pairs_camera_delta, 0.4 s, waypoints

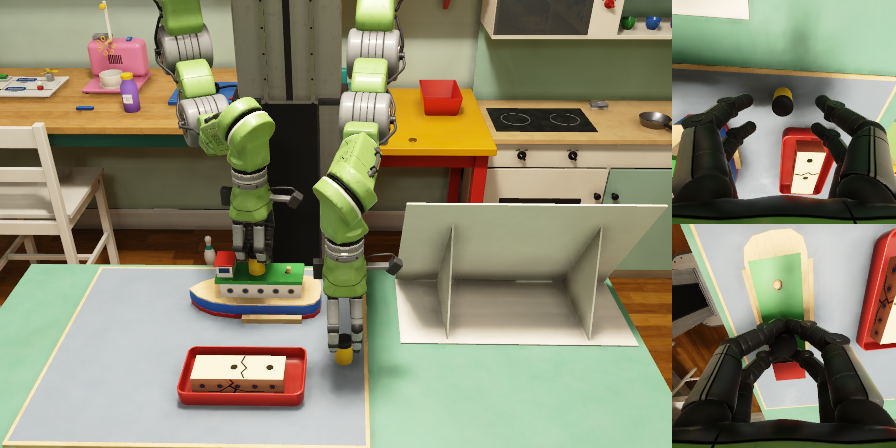R -146 56 1215, 0 85 53, -14 52 -84, 0, tips 20 -5 145, 18 7 146, -18 8 145, -18 -7 146. L 14 171 1106, 0 85 52, 1 52 -85, 68, tips 19 42 146, 18 -42 146, -18 -42 146, -18 42 146. Base. Camera 1585, 0 -85 -52

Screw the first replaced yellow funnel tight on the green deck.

R: position x=+0 y=-1 z=-1 rotation rx=-0.4 ry=+5.5 rz=+3.4 grip=+1 thumb thumb_x=-1 thumb_y=+12 thumb_z=-6 index index_x=+0 index_y=-20 index_z=-11 middle middle_x=+0 middle_y=-19 middle_z=-10 ring ring_x=+0 ring_y=+21 ring_z=-11 | L: position x=+0 y=+0 z=+0 thumb thumb_x=+0 thumb_y=+0 thumb_z=+0 index index_x=+0 index_y=+0 index_z=+0 middle middle_x=+0 middle_y=+0 middle_z=+0 ring ring_x=+0 ring_y=+0 ring_z=+0 | base forward=+0 left=+0 turn_left=+0.0
